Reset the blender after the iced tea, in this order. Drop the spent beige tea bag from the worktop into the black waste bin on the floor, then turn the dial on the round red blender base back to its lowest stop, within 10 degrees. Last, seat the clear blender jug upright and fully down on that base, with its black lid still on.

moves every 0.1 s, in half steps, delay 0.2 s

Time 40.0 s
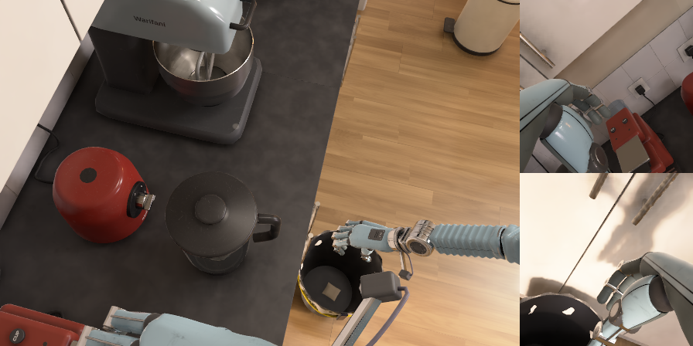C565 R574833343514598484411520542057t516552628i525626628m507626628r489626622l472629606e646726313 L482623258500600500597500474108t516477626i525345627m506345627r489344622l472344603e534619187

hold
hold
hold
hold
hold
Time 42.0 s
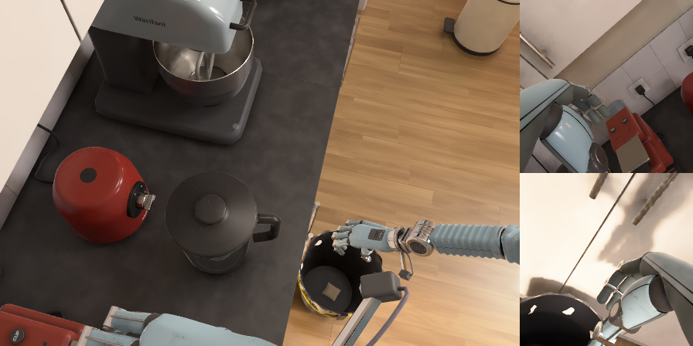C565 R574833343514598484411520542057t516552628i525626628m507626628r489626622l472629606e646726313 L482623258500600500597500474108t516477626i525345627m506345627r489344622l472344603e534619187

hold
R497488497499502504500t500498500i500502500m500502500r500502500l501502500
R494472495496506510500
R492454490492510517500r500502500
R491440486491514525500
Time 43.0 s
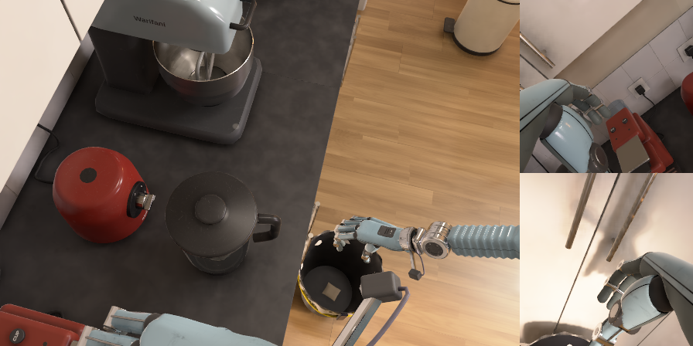C565 R570815340488596475415503552060t516551628i525627628m507628628r489628622l473631606e658720313 L482623258500600500597500474108t516477626i525345627m506345627r489344622l472344603e534619187

R485426481488518532500
R485426481488518532500
R483428480489516530500e526492486
R482428481490516532500
R482428481489516533500
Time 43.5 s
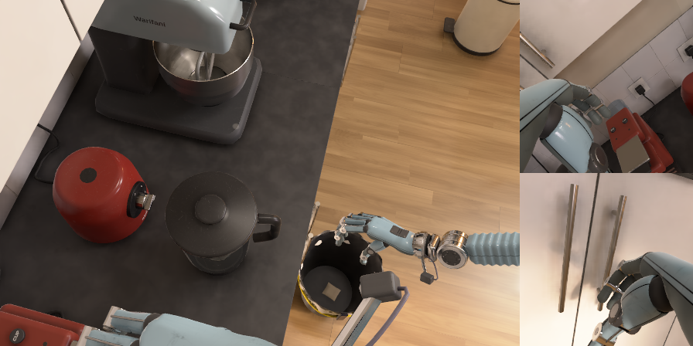C565 R564795335457585470426486566060t516551628i525627628m507628628r489628622l473631606e668716309 L482623258500600500597500474108t516477626i525345627m506345627r489344622l472344603e534619187

R483428480488516532500
R483428480489516530500
R482430481489518533500
R482430481489518533500
R482430481489516530500
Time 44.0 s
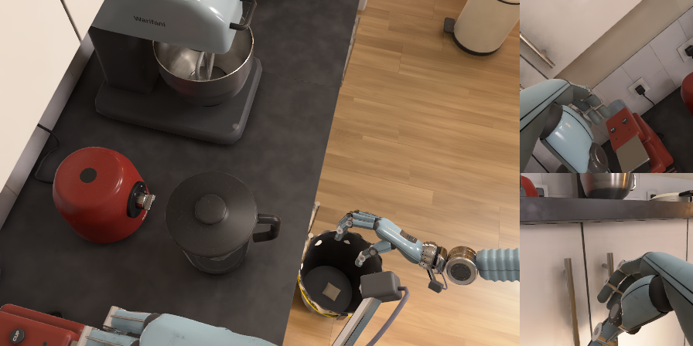C565 R558774330430566472444474578060t516551628i525627628m507628628r489628622l473631606e674718301 L482623258500600500597500474108t516477626i525345627m506345627r489344622l472344603e534619187

R482430478489516530500
R478428477489518530500e491530462
R472424480489518530500e482534463
R466422481490518529500e472544459
R461418478489520528500e460550458
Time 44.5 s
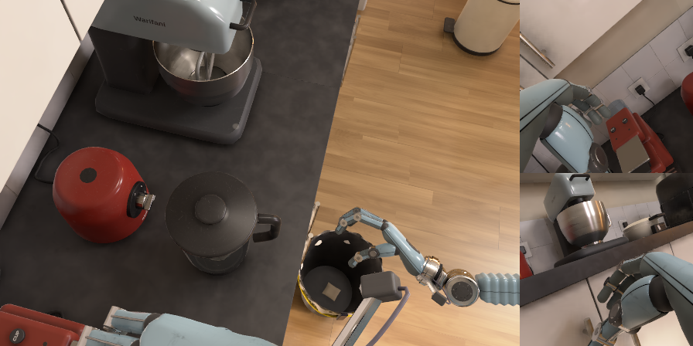C565 R552753325410540480467469589060t516551628i525627628m507628628r489628622l473631606e675725290 L482623258500600500597500474108t516477626i525345627m506345627r489344622l472344603e534619187

R459416477487522526500e447552460
R456414477487522526500
R454414480487520526500
R451416483487520526500
R447418484486520525500
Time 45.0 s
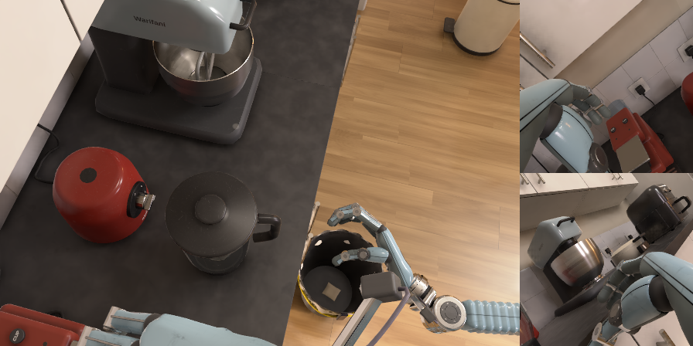C565 R541729320401514497493475597060t516551628i525627628m507628628r489628622l473631606e662739279 L482623258500600500597500474108t516477626i525345627m506345627r489344622l472344603e534619187

R444420487481518524500e374534494
R444424490481518524500e369520520
R449432491484516521500e371504532
R460448494488512516500e401494532
R474464496491506510500e436494515
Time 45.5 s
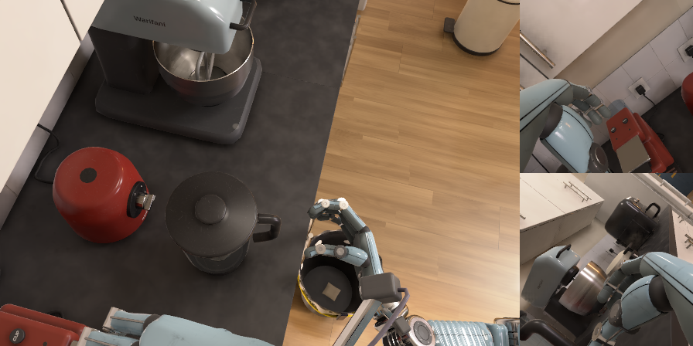C565 R527706317402491515516492598060t516551628i525627628m507628628r489628622l473631606e630749275 L482623258500600500597500474108t516477626i525345627m506345627r489344622l472344603e534619187

R489482498496502504500
hold
hold
hold
hold
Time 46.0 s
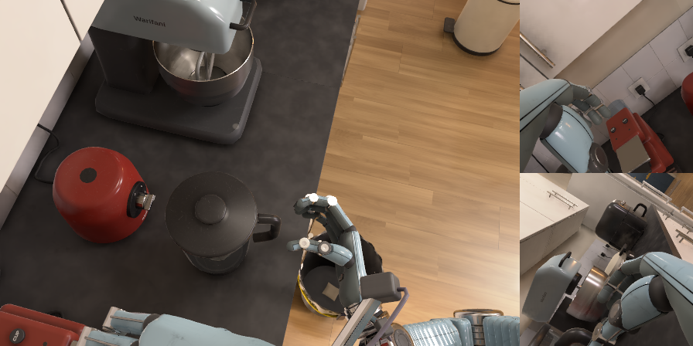C565 R520697317404485522523500597060t516551628i525627628m507628628r489628622l473631606e614749278 L482623258500600500597500474108t516477626i525345627m506345627r489344622l472344603e534619187

hold
Rm500500499
Rt507504500i500506500m500501500
Rt535522495i501526498m500515502r500507501l499501500
Rt555545477i502550487m499547500r498530500l496508498
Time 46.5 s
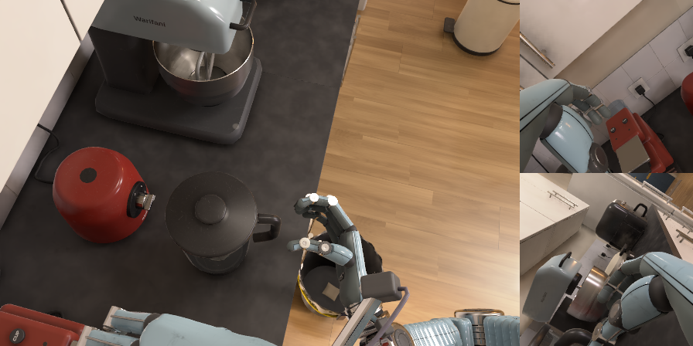C565 R520697317404484522522500597060t516551628i525627628m507628628r489628622l473631606e614749279 L482623258500600500597500474108t516477626i525345627m506345627r489344622l472344603e534619187

Rt549563454i504565464m499570485r495556488l490525492
Rt515566441i503549463m498567470r493566467l486539477
Rt492547454m498543465r494542473l488531478
Rt487523477i500507489m499515482r497518482l494514486
Rt492507494i499498502m500506491r499505493l498504494
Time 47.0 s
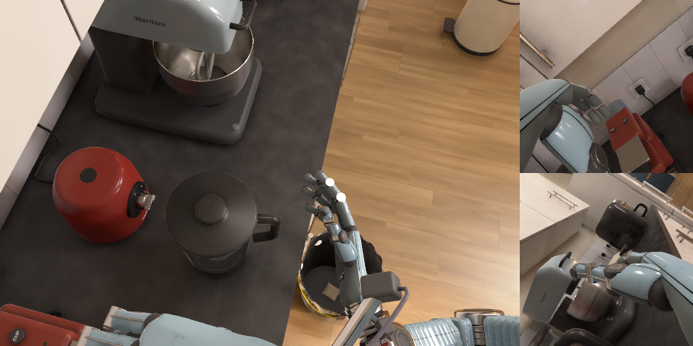C565 R520697317404484522522500597067t578614586i529696599m506698616r484684612l463656598e614749278 L482623258500600500597500474108t516477626i525345627m506345627r489344622l472344603e534619187

Rt498501499i498477521m500490511r500498502l499500499
Rt500499502i496448529m500459527r502475520l501489510
Rt501498503i497438518m500432525r504446526l505465520
Rt502497504i498452504m500431510r504434515l507449515
Ri499474498m500457498r503448500l507450503
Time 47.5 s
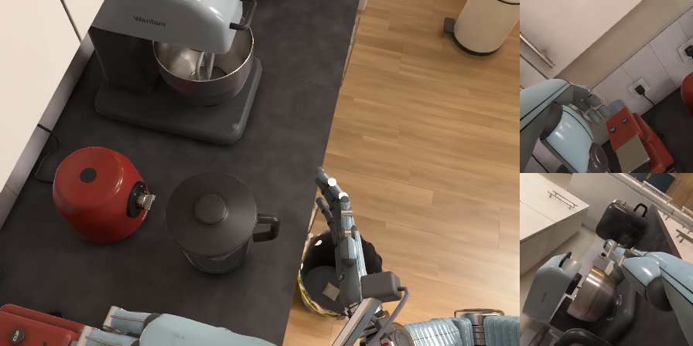C565 R520697317404484522522500597037t564637563i527679610m505701611r482696601l457669585e614749278 L482623258500600500597500474108t516477626i525345627m506345627r489344622l472344603e534619187

Ri499488499m500481497r501470496l504470496
Ri500492498m500494499r501488498l502486497
Ri500495498
Rr500499500
hold
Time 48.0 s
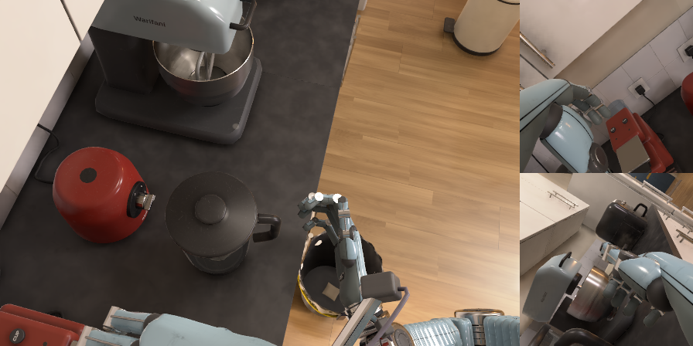C565 R520697317404484522522500597000t566634567i524626614m505631621r486622615l465608598e614749278 L482623258500600500597500474108t516477626i525345627m506345627r489344622l472344603e534619187

hold
hold
hold
hold
hold
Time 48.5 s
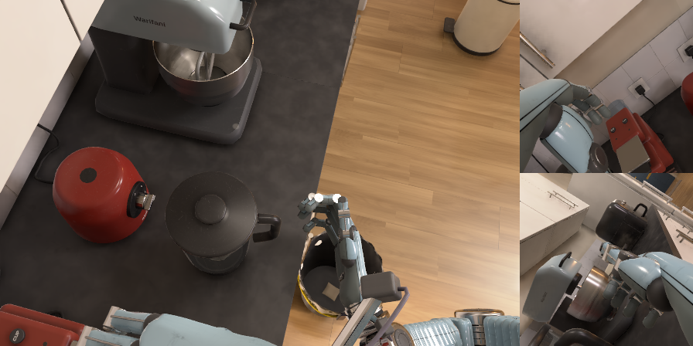C565 R520697317404484522522500597000t566634567i524624613m505630621r486621615l466606598e614749278 L482623258500600500597500474108t516477626i525345627m506345627r489344622l472344603e534619187

hold
hold
hold
hold
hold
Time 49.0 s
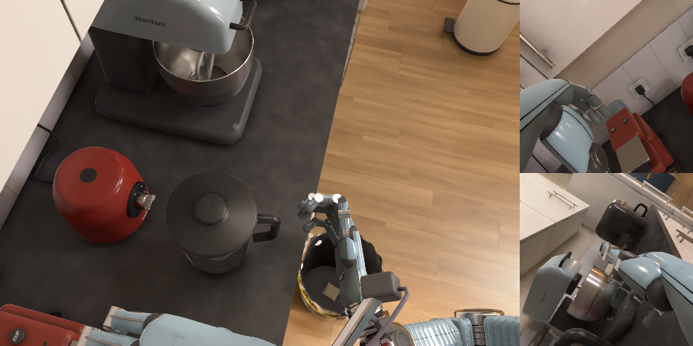C565 R520697317404484522522500597000t566634567i524624613m505630621r486621615l466606598e614749278 L482623258500600500597500474108t516477626i525345627m506345627r489344622l472344603e534619187

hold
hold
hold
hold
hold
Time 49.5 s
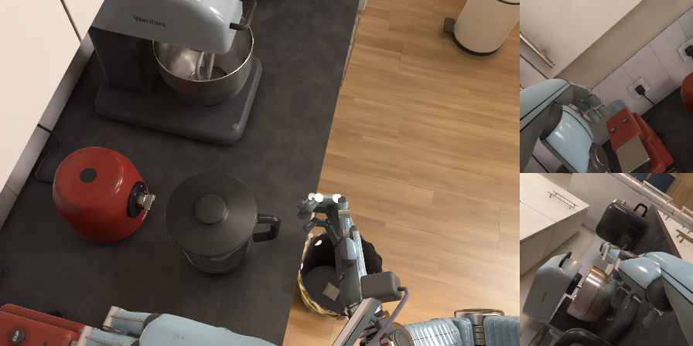C565 R520697317404484522522500597000t566634567i524624613m505630621r486621615l466606598e614749278 L482623258500600500597500474108t516477626i525345627m506345627r489344622l472344603e534619187

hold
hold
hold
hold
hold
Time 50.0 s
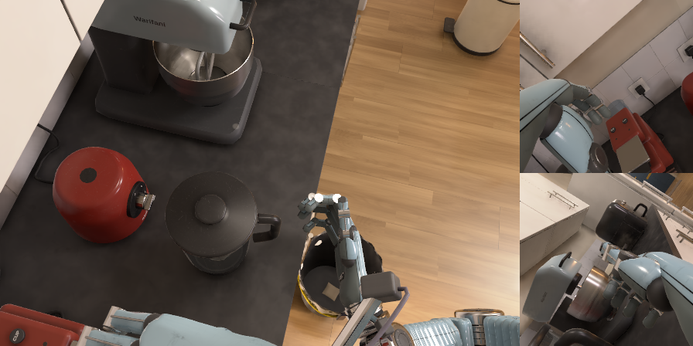C565 R520697317404484522522500597000t566634567i524624613m505630621r486621615l466606598e614749278 L482623258500600500597500474108t516477626i525345627m506345627r489344622l472344603e534619187

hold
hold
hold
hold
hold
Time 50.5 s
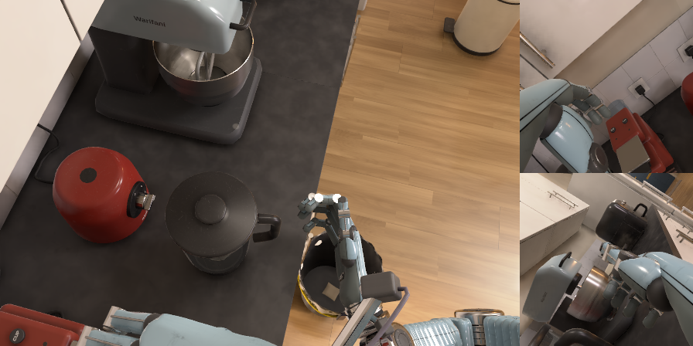C565 R520697317404484522522500597000t566634567i524624613m505630621r486621615l466606598e614749278 L482623258500600500597500474108t516477626i525345627m506345627r489344622l472344603e534619187

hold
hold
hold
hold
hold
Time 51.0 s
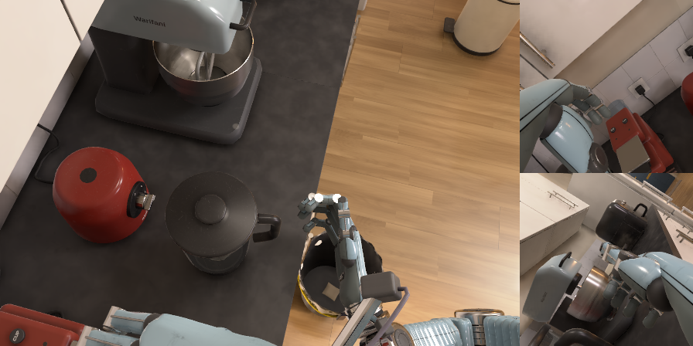C565 R520697317404484522522500597000t566634567i524624613m505630621r486621615l466606598e614749278 L482623258500600500597500474108t516477626i525345627m506345627r489344622l472344603e534619187

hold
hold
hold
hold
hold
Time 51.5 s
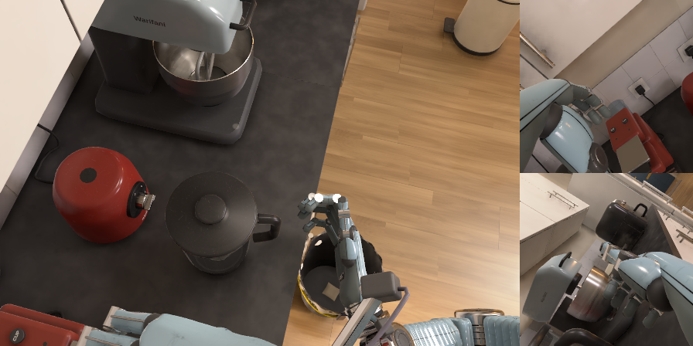C565 R520697317404484522522500597000t566634567i524624613m505630621r486621615l466606598e614749278 L482623258500600500597500474108t516477626i525345627m506345627r489344622l472344603e534619187

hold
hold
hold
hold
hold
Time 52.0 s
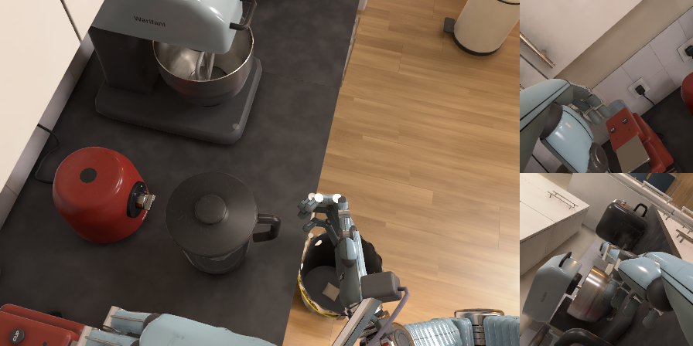C565 R520697317404484522522500597000t566634567i524624613m505630621r486621615l466606598e614749278 L482623258500600500597500474108t516477626i525345627m506345627r489344622l472344603e534619187

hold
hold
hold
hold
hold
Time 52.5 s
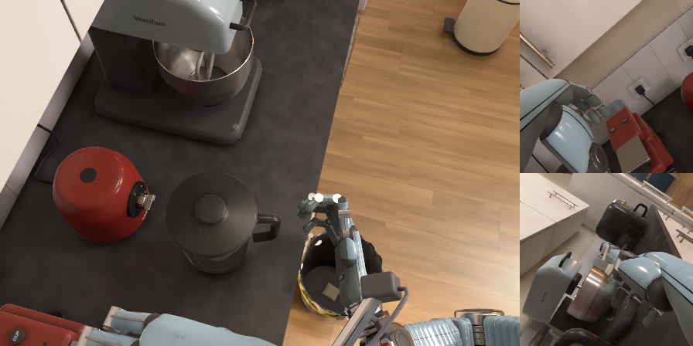C565 R520697317404484522522500597000t566634567i524624613m505630621r486621615l466606598e614749278 L482623258500600500597500474108t516477626i525345627m506345627r489344622l472344603e534619187

R494498500
R485498502
R473500506500502500500
R464500508
R458500508
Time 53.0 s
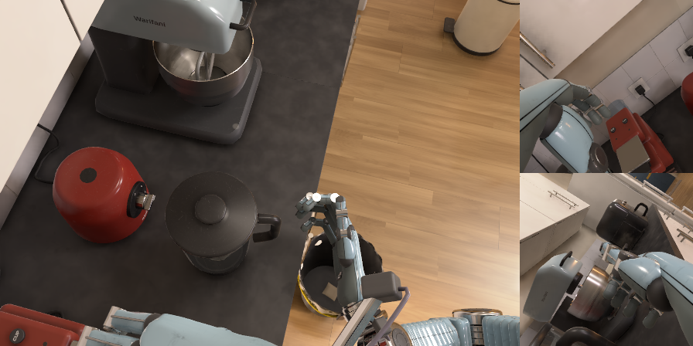C565 R519697317404484522522500597000t566634567i524624613m505630621r486621615l466606598e612748279 L482623258500600500597500474108t516477626i525345627m506345627r489344622l472344603e534619187

R456500507
R456498507
R459498506
R465500500e470486516
R471500493e474488517
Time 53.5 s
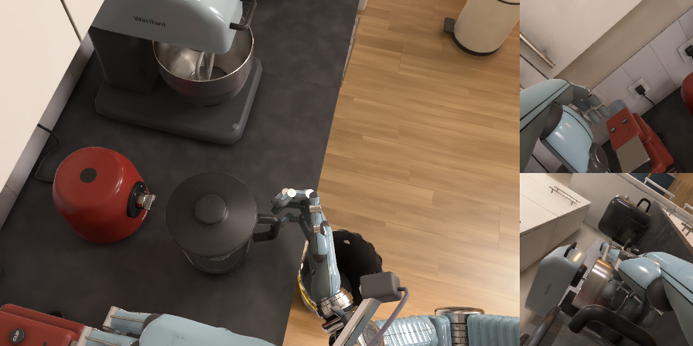C565 R507697319404484523523500597000t566634567i524624613m505630621r486621615l466606598e602746279 L482623258500600500597500474108t516477626i525345627m506345627r489344622l472344603e534619187

R482500487e481492510
R490500481e488494505
R495498479e491496498
R496500480500500500500e492500490
R498500485e494500492
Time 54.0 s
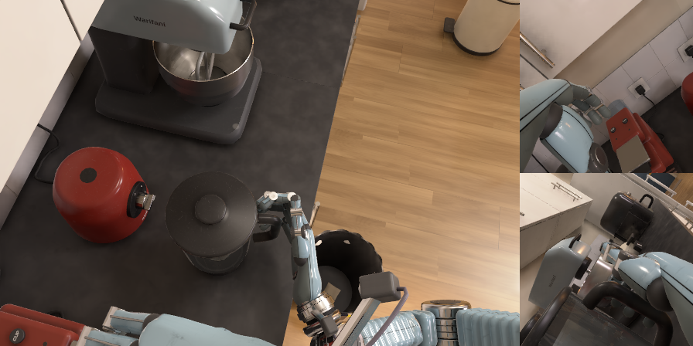C565 R500697317404484523523500597000t566634567i524624613m505630621r486621615l466606598e596744282 L482623258500600500597500474108t516477626i525345627m506345627r489344622l472344603e534619187

R499500489
Rl500499500
hold
Ri499478492m501476491r501477491
Ri499464478m501459476r501462476
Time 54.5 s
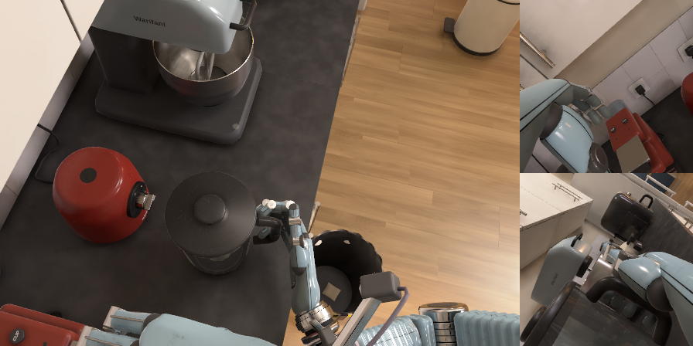C565 R500697313404484523524500597000t566634567i524624613m505630621r486621615l466606598e595744280 L482623258500600500597500474108t516477626i525345627m506345627r489344622l472344603e534619187

R500498500i499467476m500463474r501465475
Ri500476476m499473474r499475475l500497498
Ri500499499m499499499r499499499l501493496
Rt498501500i500499499m500499499r500500499l501493496
Rt497501500i500500499m500500499r500500499l501495498
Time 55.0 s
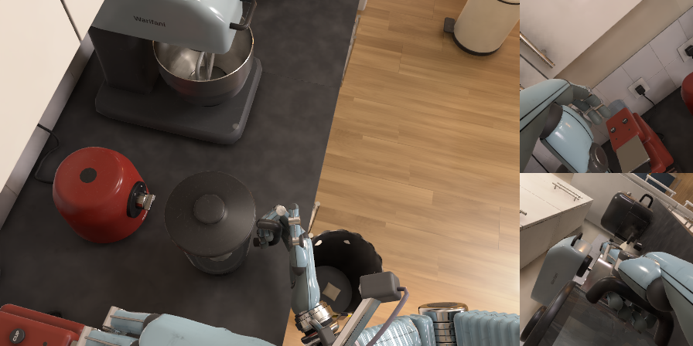C565 R499697314404484523523500597000t566634567i523586588m505587593r487581588l466605597e595744280 L482623258500600500597500474108t516477626i525345627m506345627r489344622l472344603e534619187

R500500500i500499499m500499499r500499499l500496498
R499500501t497501499i500499499m500499499r500500499l500496498
R497500503t497501499i500499499m500499499r500500499
Rt496502499i500499499m500499499r500499499l501496498
R499500501t496502499i500499499m500499499r500499499
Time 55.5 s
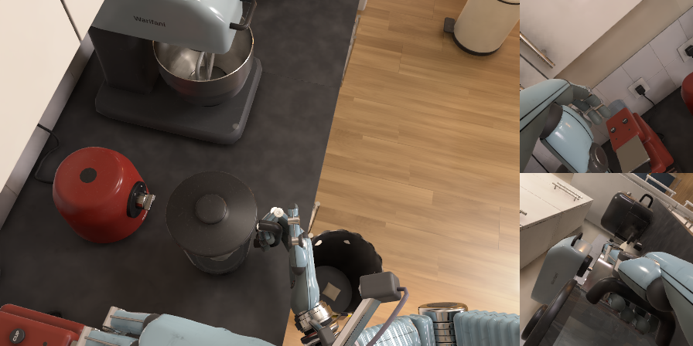C565 R499697314404484523523500597000t563635567i523584587m505586593r488580587l467596592e594743280 L482623258500600500597500474108t516477626i525345627m506345627r489344622l472344603e534619187

Rt496501499i500499499m500499499r500499499l500497498
R500498500l500497498
Ri500499498m500499498r500499499l500497498
Rm500499498r500499499l500497498
Rt499500500r500499499l500497498
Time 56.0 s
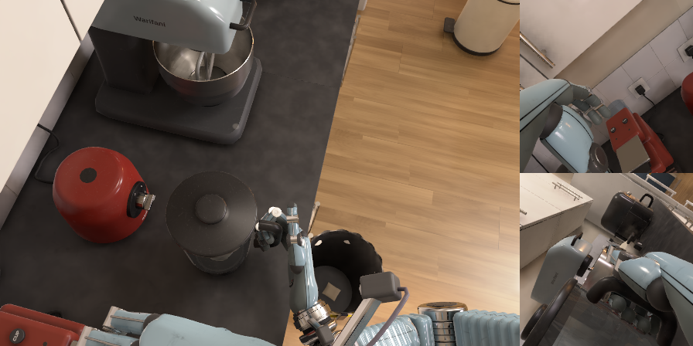C565 R499697314404484523523500597000t557637565i523582585m505584590r488579585l468591589e594743280 L482623258500600500597500474108t516477626i525345627m506345627r489344622l472344603e534619187

Ri500499498m500499498r500499498l500499499
Rm500499498l500499499
hold
Ri500499498m500499498r500499498
Rl500499499
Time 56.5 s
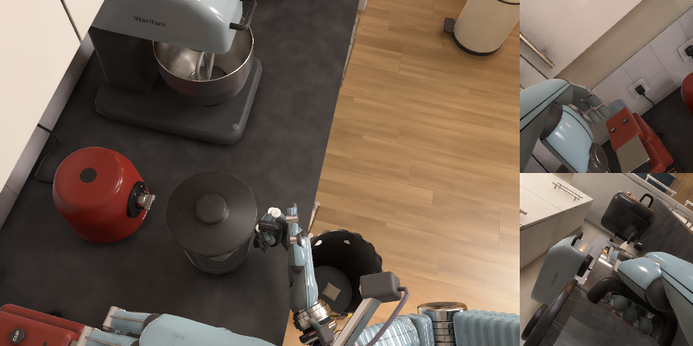C565 R499697314404484523523500597000t555637565i523581582m505583587r488578583l468588587e594743280 L482623258500600500597500474108t516477626i525345627m506345627r489344622l472344603e534619187

Rm500499498
Ri500499498r500499499
Ri500499499
R500498500500500503500
R501494501503500505500i500500499m500500499
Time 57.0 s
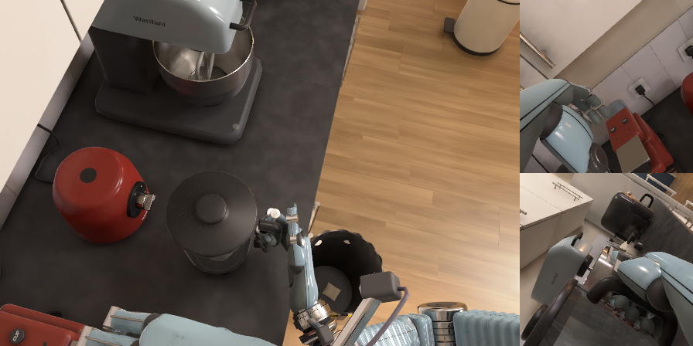C565 R499697314404484523523500597000t555637565i523580580m505581585r488577581l468587586e594743281 L482623258500600500597500474108t516477626i525345627m506345627r489344622l472344603e534619187

R500490503505500510500
R502486504505500515500
R503482505507500517500
R503480505507500517500l500498499
R503478505507500517500
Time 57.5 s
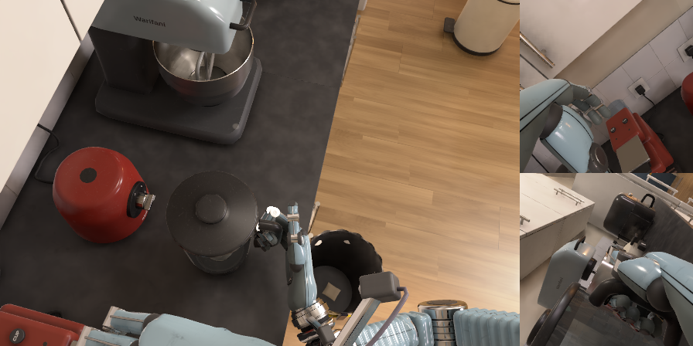C565 R499695315405477522523499597000t555637565i523580578m505581584r488576580l468587586e594743282 L482623258500600500597500474108t516477626i525345627m506345627r489344622l472344603e534619187

R502476507508502518500l500498498
R502476507507502519500i500500499m500500499r500500499l500498498
R500476506507500519500i500500499
R500478506507500519500i500500499l501498498
R503478505507500519500i500500497m500499498r500500499l500499499
